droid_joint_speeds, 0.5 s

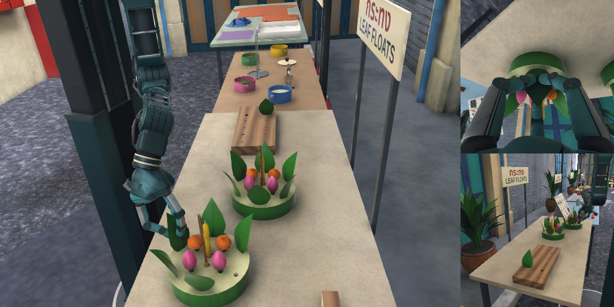R joints 54 -8 102 -25 -70 -92, 278 -277 90, 40 -8 -91, 61 77 20, 10, tips 0 -12 151, 11 6 151, -13 7 153. Torso joints 839. Base. Camera 690 -760 629, -40 77 -50, 90 42 -8

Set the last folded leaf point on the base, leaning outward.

[0.00, 0.00, 0.00, 0.00, 0.00, 0.00, 0.71, 0.000, -0.031, 0.002, 0.028, 0.016, 0.002, -0.030, 0.015, -0.001, 0.000, 0.000, 0.000, 0.000]
